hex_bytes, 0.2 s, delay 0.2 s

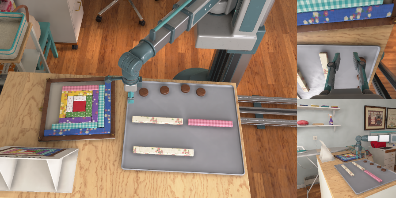R -44 1157 751, -1 100 0, -2 0 100, 37. Camera 1220, 2 84 54, 100 -3 0

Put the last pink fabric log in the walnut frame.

5BA74B81C7FB7E98149E3
